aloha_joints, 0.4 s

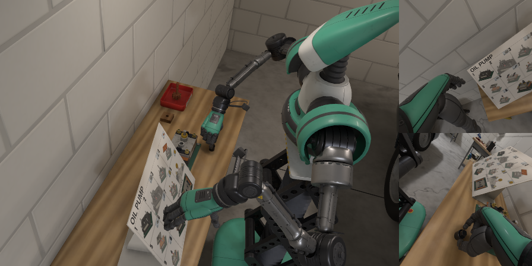R joints 34 68 -67 120 76 -40 -31, 323 -147 36, 0 0 -100, 30 95 0, 15, tips 15 26 125, 15 68 126, 6 43 74, -10 40 66, -22 39 60. L joints 2 56 41 118 66 -101 4, 373 465 342, 0 0 -100, -100 0 0, 96, tips 15 12 123, 21 -106 124, 4 -106 125, -13 -107 122, -28 -104 102. Torso joints 371. Base. Camera 390 1023 1132, 0 -74 -67, -99 -9 11
[0.028, 0.985, 0.716, 2.055, 1.152, -1.766, 0.066, 1.00, 0.015, 0.012, 0.123, 0.021, -0.106, 0.124, 0.004, -0.106, 0.125, -0.013, -0.107, 0.122, -0.028, -0.104, 0.102, 0.588, 1.191, -1.163, 2.099, 1.322, -0.697, -0.536, 0.15, 0.015, 0.026, 0.125, 0.015, 0.068, 0.126, 0.006, 0.043, 0.074, -0.010, 0.040, 0.066, -0.022, 0.039, 0.060, 0.371, 0.000, 0.000, 0.000]

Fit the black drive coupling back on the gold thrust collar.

[0.028, 0.985, 0.716, 2.055, 1.152, -1.766, 0.066, 1.00, 0.015, 0.012, 0.123, 0.021, -0.106, 0.124, 0.004, -0.106, 0.125, -0.013, -0.107, 0.122, -0.028, -0.104, 0.102, 0.588, 1.191, -1.163, 2.099, 1.322, -0.697, -0.536, 0.02, 0.015, 0.035, 0.125, 0.015, 0.060, 0.125, 0.006, 0.043, 0.074, -0.010, 0.040, 0.066, -0.022, 0.039, 0.060, 0.371, 0.000, 0.000, 0.000]
